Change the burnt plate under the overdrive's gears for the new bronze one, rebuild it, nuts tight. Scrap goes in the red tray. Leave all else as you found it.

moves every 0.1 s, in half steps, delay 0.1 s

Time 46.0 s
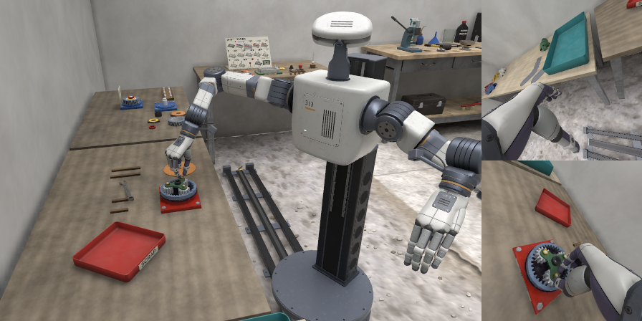C526 R443656542500600500430500429005t515532624i516561625m506544569r490540562l479539558e470593641 L597631405500600500572500569096t515512623i521394624m504394625r487393622l472396602e674628456

R498496498500614500500m500500502
R500498500500624500500m500500502r500500502
R500498498500628500500m500500502r500500502
R500500498502630500500m500500502e456486369
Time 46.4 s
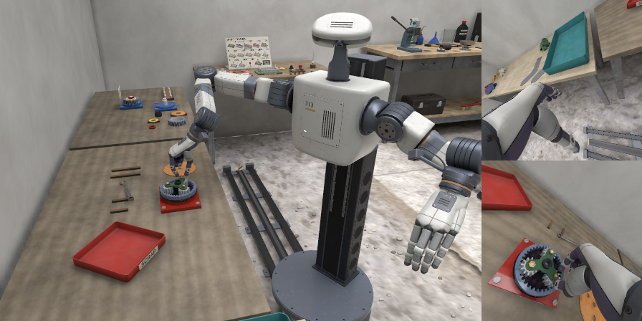C526 R443655542500600499400500496008t515530625i516563625m506544572r490540564l478539560e460590625 L597631405500600500572500569096t515512623i521394624m504394625r487393622l472396602e674628455

R502502498502630498500m500500502e469482375
R502502498502628498500e482462391
R502500500502628498500e492460405
R500496500502630498500e498464429
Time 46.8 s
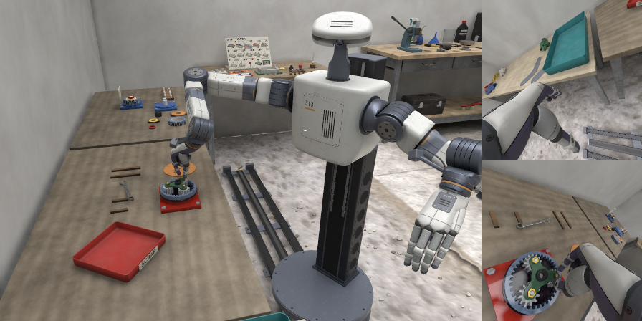C526 R444656542500600499433501574008t515530625i516563625m506544574r490540566l479539560e454586602 L597631405500600500572500569096t515512623i521394624m504394625r487393622l472396602e674628456

R500496500500630498500
R500498500500630500500e498506475
R500500500500628498500
R498500498500626498500
